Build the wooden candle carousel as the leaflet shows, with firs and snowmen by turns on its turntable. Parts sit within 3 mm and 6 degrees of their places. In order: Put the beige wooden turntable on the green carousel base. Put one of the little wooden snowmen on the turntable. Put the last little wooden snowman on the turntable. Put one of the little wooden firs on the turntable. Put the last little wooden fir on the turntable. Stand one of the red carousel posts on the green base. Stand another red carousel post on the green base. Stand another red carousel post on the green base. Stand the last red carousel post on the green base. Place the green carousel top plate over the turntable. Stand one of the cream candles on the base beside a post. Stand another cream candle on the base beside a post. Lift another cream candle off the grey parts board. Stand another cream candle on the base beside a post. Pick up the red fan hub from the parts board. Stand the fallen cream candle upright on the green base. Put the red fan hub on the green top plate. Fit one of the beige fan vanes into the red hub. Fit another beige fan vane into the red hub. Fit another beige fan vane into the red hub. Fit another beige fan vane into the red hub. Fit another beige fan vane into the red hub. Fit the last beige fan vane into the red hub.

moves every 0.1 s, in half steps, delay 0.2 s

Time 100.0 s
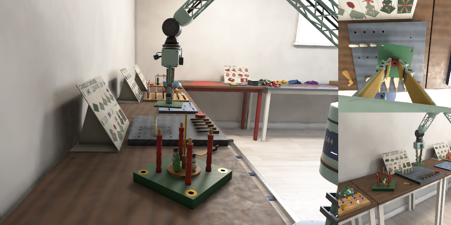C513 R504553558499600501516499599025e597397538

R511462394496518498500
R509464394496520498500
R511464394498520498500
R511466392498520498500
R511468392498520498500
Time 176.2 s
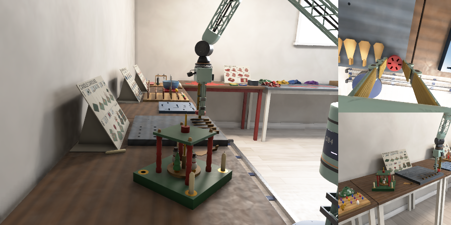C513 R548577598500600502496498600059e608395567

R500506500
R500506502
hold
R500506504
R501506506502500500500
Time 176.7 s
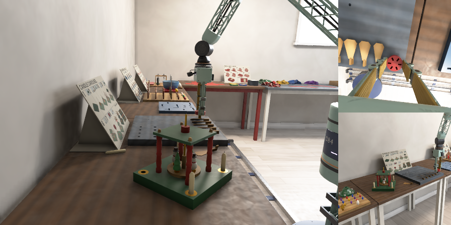C513 R548577599500600500496500600059e608396568

R503508508
R505506506
R505506508
R505506508
R505506510
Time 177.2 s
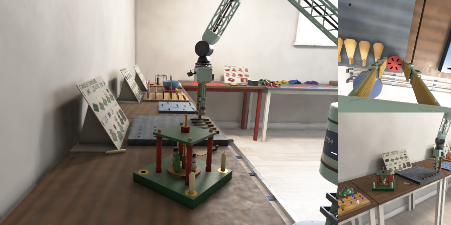C513 R549577599499600500496500600059e609396569

R500506504
R498506500
R498506498504498500500
hold
hold
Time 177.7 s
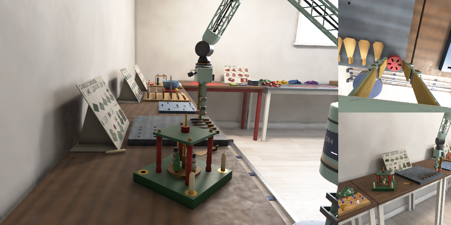C513 R549578599500600501496499600059e609396568

hold
R500506500
hold
hold
hold
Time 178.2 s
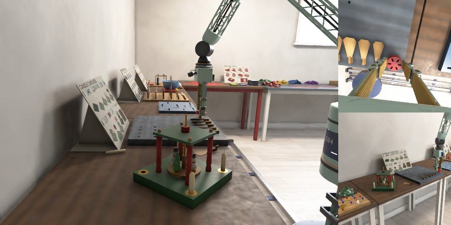C513 R549578599500600501495499600059e609395568

R500506504
hold
R500506500
R500506500
R502506500
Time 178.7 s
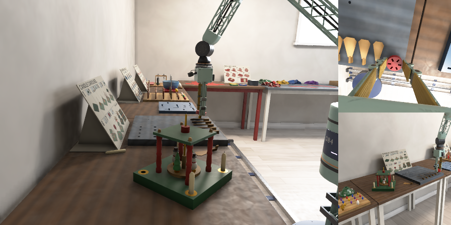C513 R549578599500600500495500600059e609395569

R502506500
R500506498
hold
R500506496
R497506494
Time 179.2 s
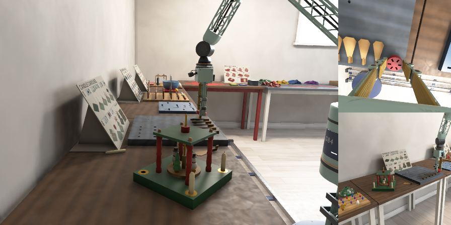C513 R550578599500600501495499600059e609395568

R497506492
R495506494
R493506495
R493506493
R493506493
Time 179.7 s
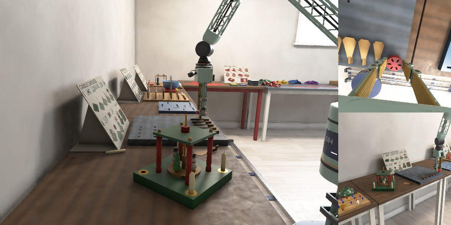C513 R549578599500600502495498600059e608395567

hold
hold
R500508498496500500500
R502506500
R502506502
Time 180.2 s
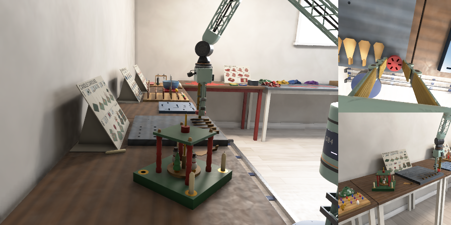C513 R549577598500600502495498600059e608395567

R502506504
hold
R500506504
hold
R500506500
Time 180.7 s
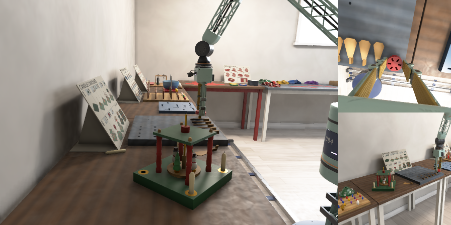C513 R549578599500600501495499600059e609396568

hold
R496506500
hold
R494506503
hold
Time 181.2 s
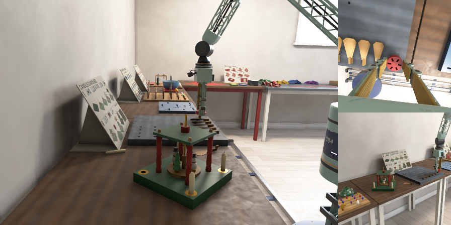C513 R549578599500600500495500600059e608396568

R494506505
hold
R497506506
R497506508
R499506510
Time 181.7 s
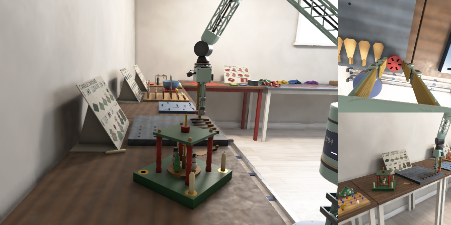C513 R548577599500600500495500600059e608396569

R499506512
R501506508
R500506502502500500500
R500504500
R500502498
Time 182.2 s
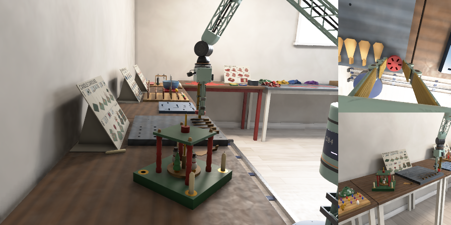C513 R548578600500600499495501600059e609396570

R502498496
R502498496
R500500496
R500504498
R500506500
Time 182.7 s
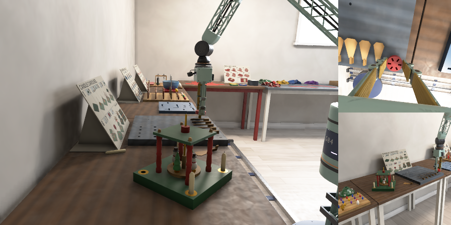C513 R549577599500600500495500600059e609396569

R500508500
hold
R506506499
R512506499
hold
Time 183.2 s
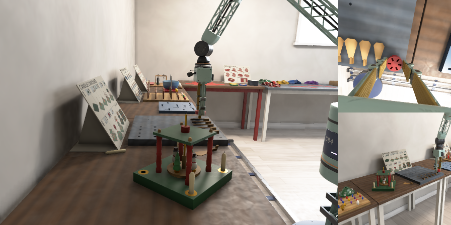C513 R549577599500600500495500600059e609396569

R506504497
R500504498
R498506498498500498500
hold
R498508500
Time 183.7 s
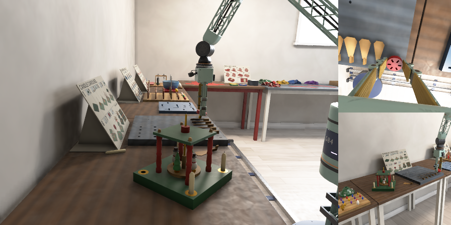C513 R550578599500600500495500600059e609396569

hold
R500506498
R502506498
hold
R500506500500500500500
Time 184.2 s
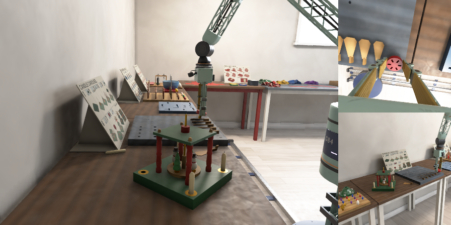C513 R550578599500600500495500600059e609396569

hold
R500506500502500500500
R500502498
R500504498
hold
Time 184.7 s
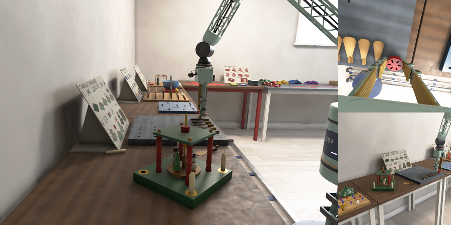C513 R550578599500600501495499600059e609396568

R500506500
R500506502500502500500
R500508500
R498506500
hold
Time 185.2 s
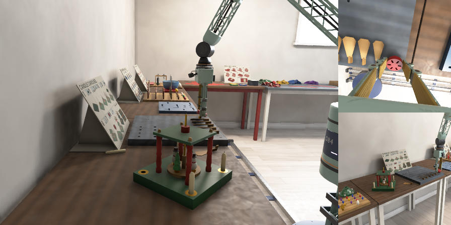C513 R550579599500600501496499600059e609396569

R498504502
R500500500500500500500
hold
hold
hold
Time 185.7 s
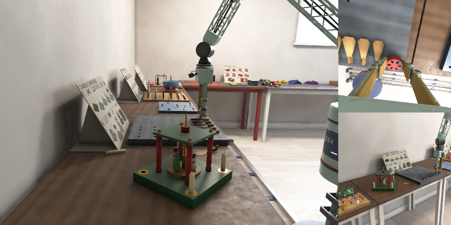C513 R550579599500600501496499600059e609396569

hold
hold
R496504500499500494500
R492506501501500486500
R490510499502500482500
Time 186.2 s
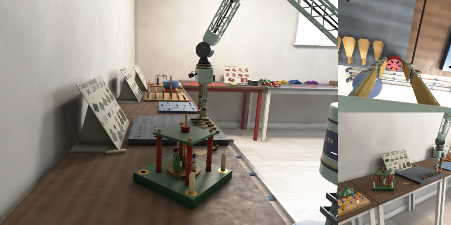C513 R550579599502600501496499600059e608397569

R500500500501500506500
hold
hold
hold
hold
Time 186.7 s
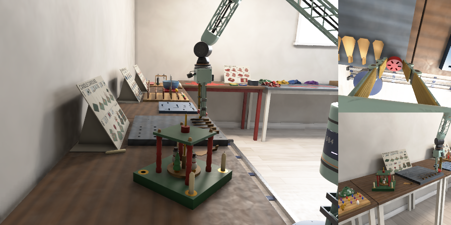C513 R550578599502600501496499600059e607397568

R500500500
R498502500500500498500
R496504500501500492500
R492506499501500486500
R492508499502500482500
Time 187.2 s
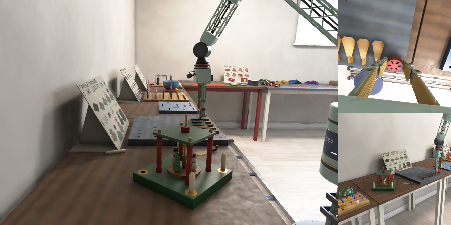C513 R550579599506600500496500600059e606398568

R490512499502500482500
R490514499503500486500
R502500500499500506500
hold
R508494501499500510500
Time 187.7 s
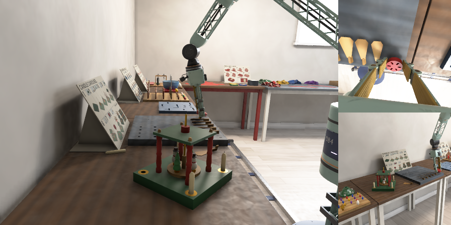C513 R548580599519598501496500600059e600404567

R498504500
hold
hold
R498500500500500496508
R498500500501500492500
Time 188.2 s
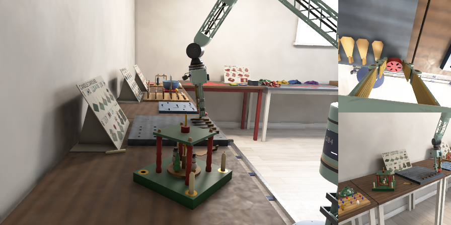C513 R549579599515599500496500600058e602402568

R494502501503500486500
R494502501502500480500
R492502499502500478500
R492502499502500480500
R492504499502500480500
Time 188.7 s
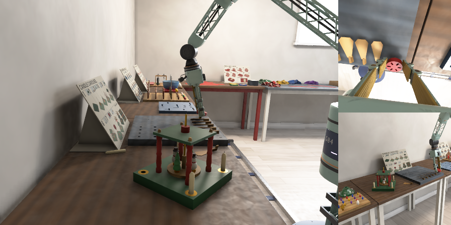C513 R548579599527596501497500600059e596409567

R494504501502500480500
R494504501502500480500
R494504499502500482500
R494504499502500484500
R496504500503498488500
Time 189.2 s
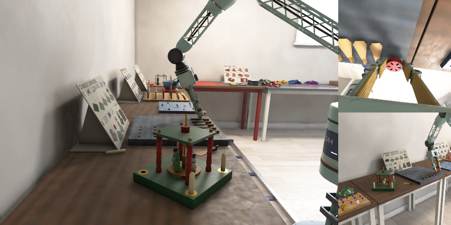C513 R546580599544590502497500600059e587420566

R498504500501498492500
R500508500
R500508500
R500508500
R500508500
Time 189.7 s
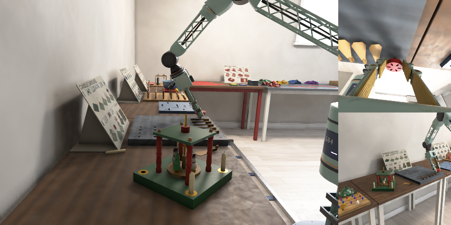C513 R546581599550586503496499600059e583426566

hold
hold
hold
R498502500500500496500
R496502498501500490500
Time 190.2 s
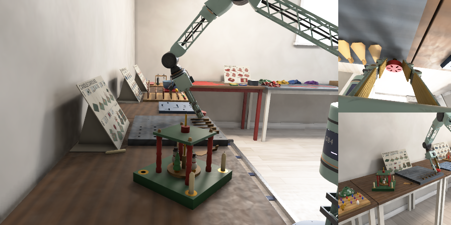C513 R546581599550587503496499600059e583426566

R494502499500500484500
R496502500500500484500
R496504500500500484500
R498504500501500486500
hold
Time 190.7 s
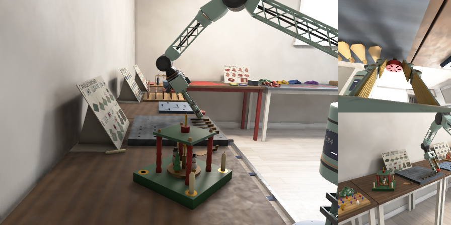C513 R545581599560580503496500600059e577436566

hold
hold
hold
R500496498
R498490498
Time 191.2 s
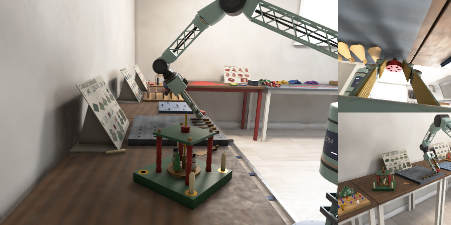C513 R544582599563578503496499600059e575439566

R492486499
R482490498500500498500
R467494495
R455498495502500496500
R449500495502500496500
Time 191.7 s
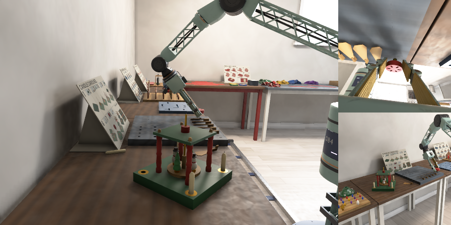C513 R540579598563578503496500600059e574440565

R451504495502500496500
R461508496502500496500
R476510497
R488510497
R496508500
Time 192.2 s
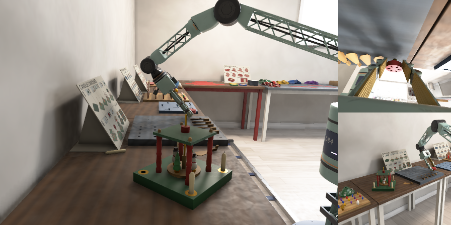C513 R529580597566575503497499600059e568452563

R500508500
R500506500
hold
hold
hold
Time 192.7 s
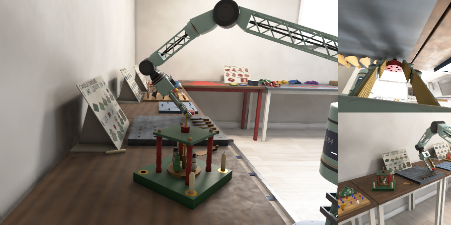C513 R529582597565576504496499600059e568454563

R500500500500500500513
hold
hold
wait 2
R498490500
R496476500
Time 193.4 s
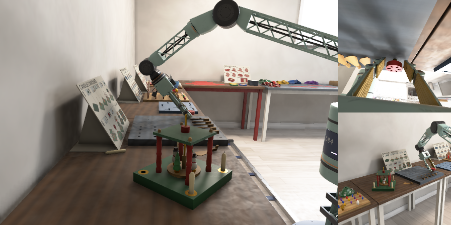C513 R529582597565576504496499600072e568454563

R494458501
R492450499
R487448487500498502500
R479454474500498504500
R469464451499496506500
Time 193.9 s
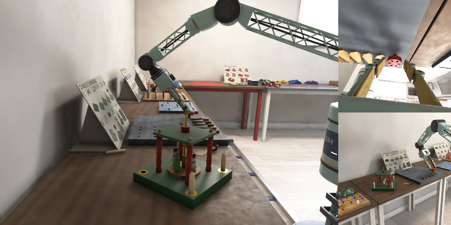C513 R528574597565576504496498600072e569450562

R457478430499496508500
R447486413499494510500
R444490407499492512500
R446496407497492514500
R446498407496492519500
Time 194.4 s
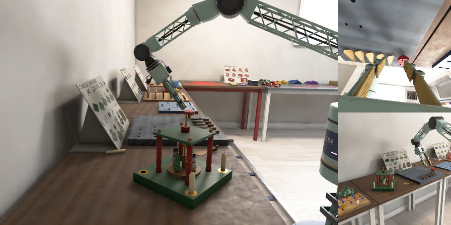C513 R516565580558581506492498600072e569442548

R446498407496492521500
R444500405496492521500
R444502405494492521500
R444504405492490523500
R446502405492490523500
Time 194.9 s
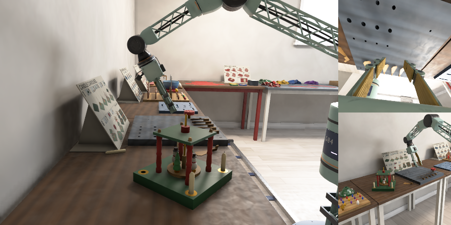C513 R502565555545589509483498599072e568437532

R444502405492490523500
R444504407492490523500
R444506407492490523500
R446508405492492523500
R446508407492492523500
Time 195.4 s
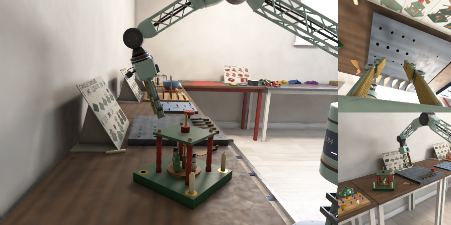C513 R487566529528596509474499597072e569432518

R446508407490490521500
R444510407490490521500
R444514407492492519500
R446514407492494517500
R449520415493494515500
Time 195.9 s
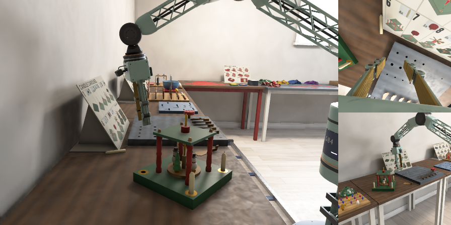C513 R472568504511599505466499594072e569434505

R456526426493496513500
R468532447493496511500
R479536468495498509500
R488530485
R495522494
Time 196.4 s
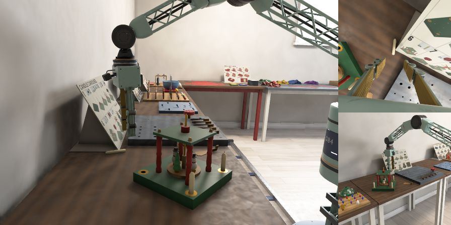C513 R462573486503600502462500592072e567440497

R500512502
hold
hold
hold
R500500500500500500460
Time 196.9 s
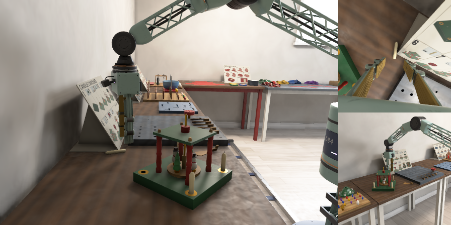C513 R461578484500600500462500592072e566442497

R500500500500500500460
R500500500500500500460
R500502500500500500465
hold
R500500500
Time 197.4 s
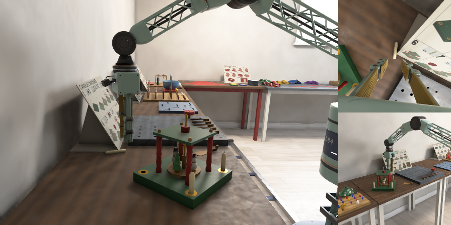C513 R461578484500600500462500592045e566442497

R500500500
R500508498500498500500
R500518498
R500532498
R498540498500498500500
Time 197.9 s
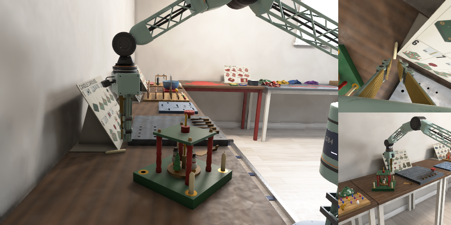C513 R461580484500600500461500592024e565443497

R498544498
R500538500
R500526500
R500514500
R500506500
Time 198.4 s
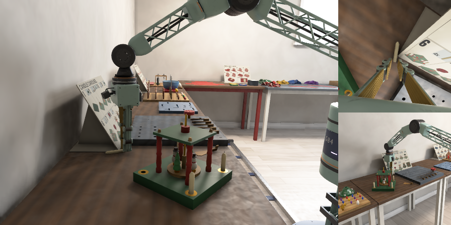C513 R460590483501600500460500592024e563449496

hold
hold
hold
R500500500500500500484
hold
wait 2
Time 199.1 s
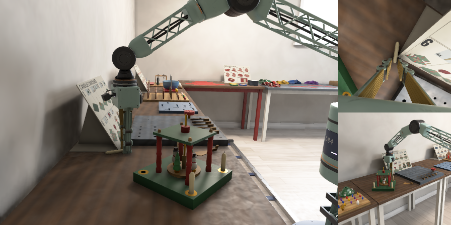C513 R460591483500600500460500592023e563450496

hold
hold
R500494500500500500495
R500482500
R502462504500496500500
R507440509500486500500
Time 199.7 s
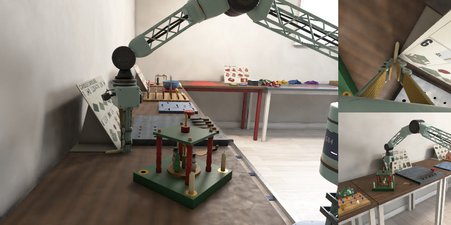C513 R460590483500600500460500592013e563449496

R519430526500476500500
R531436547500466500500
R547452568500454498500
R559466586500444496500
R566478598502436496500
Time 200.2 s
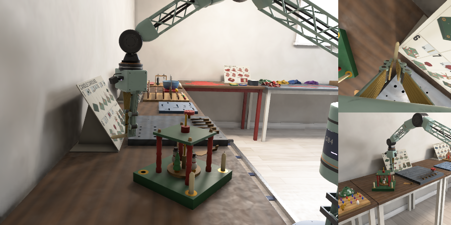C513 R467574493498600500437499578013e571431502

R569488601502432496500
R569496601502434496500
R567500602504436496500
R562508594504444496500
R557516585504454496500
